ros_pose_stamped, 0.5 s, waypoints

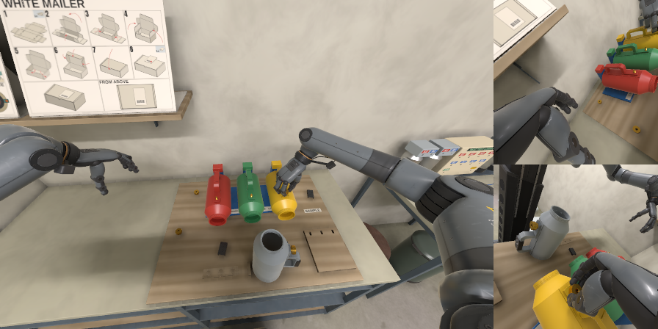R 559 -208 196, 1 -2 -100, -38 93 -2, 16, tips 17 34 123, 25 64 124, 6 68 124, -13 40 65. L 539 364 337, 0 0 -100, -91 42 0, 87, tips 17 5 123, 28 -98 125, 6 -99 125, -17 -99 121. Base. Head -5 41. Camera 134 -8 723, 75 -6 -66, -9 -100 0
right_pose: {position: {x: 0.5590, y: -0.2082, z: 0.1962}, orientation: {x: -0.193, y: 0.981, z: -0.010, w: 0.003}}
right_gripper: {position: 0.0156}
right_thumb: {thumb_x: 0.0166, thumb_y: 0.0340, thumb_z: 0.1226}
right_index: {index_x: 0.0250, index_y: 0.0638, index_z: 0.1241}
right_middle: {middle_x: 0.0056, middle_y: 0.0685, middle_z: 0.1239}
right_ring: {ring_x: -0.0131, ring_y: 0.0404, ring_z: 0.0653}
left_pose: {position: {x: 0.5386, y: 0.3637, z: 0.3373}, orientation: {x: -0.536, y: 0.844, z: 0.001, w: 0.003}}
left_gripper: {position: 0.0871}
left_thumb: {thumb_x: 0.0170, thumb_y: 0.0052, thumb_z: 0.1233}
left_index: {index_x: 0.0283, index_y: -0.0984, index_z: 0.1250}
left_middle: {middle_x: 0.0056, middle_y: -0.0985, middle_z: 0.1250}
left_ring: {ring_x: -0.0173, ring_y: -0.0990, ring_z: 0.1214}
base: {forward: 0.0000, left: 0.0000, turn_left: 0.000}
head: {pan: -0.086, tilt: 0.721}

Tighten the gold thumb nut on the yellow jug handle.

right_pose: {position: {x: 0.5585, y: -0.2068, z: 0.1968}, orientation: {x: 0.259, y: 0.966, z: -0.003, w: 0.004}}
right_gripper: {position: 0.0000}
right_thumb: {thumb_x: 0.0214, thumb_y: 0.0664, thumb_z: 0.1067}
right_index: {index_x: 0.0235, index_y: 0.0454, index_z: 0.1173}
right_middle: {middle_x: 0.0056, middle_y: 0.0493, middle_z: 0.1162}
right_ring: {ring_x: -0.0132, ring_y: 0.0404, ring_z: 0.0595}
left_pose: {position: {x: 0.5390, y: 0.3638, z: 0.3376}, orientation: {x: -0.536, y: 0.844, z: 0.001, w: 0.003}}
left_gripper: {position: 0.0873}
left_thumb: {thumb_x: 0.0173, thumb_y: 0.0061, thumb_z: 0.1239}
left_index: {index_x: 0.0284, index_y: -0.0989, index_z: 0.1249}
left_middle: {middle_x: 0.0056, middle_y: -0.0983, middle_z: 0.1250}
left_ring: {ring_x: -0.0170, ring_y: -0.0992, ring_z: 0.1213}
base: {forward: 0.0000, left: 0.0000, turn_left: 0.001}
head: {pan: -0.085, tilt: 0.721}
